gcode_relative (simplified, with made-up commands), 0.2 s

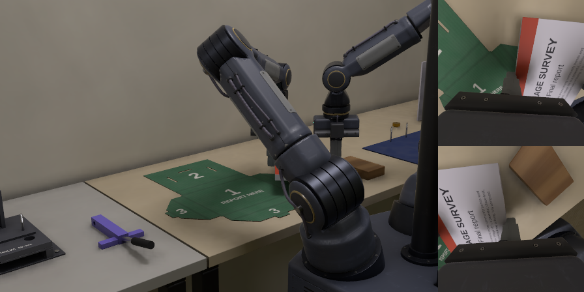R 323 -129 57, -2 -2 -100, -69 -72 3, 0. L 435 -8 58, 1 1 -100, -68 -73 -2, 0. Base. Camera -638 997 551, 76 -59 -29, -62 -79 -2

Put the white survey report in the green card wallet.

T1 G91 G1 X0.5 Y37.8 Z-3.7 A0.0 B0.0 C-7.5 S0.5
T2 G91 G1 X13.7 Y23.3 Z-4.9 A0.1 B0.3 C-7.5 S1.1
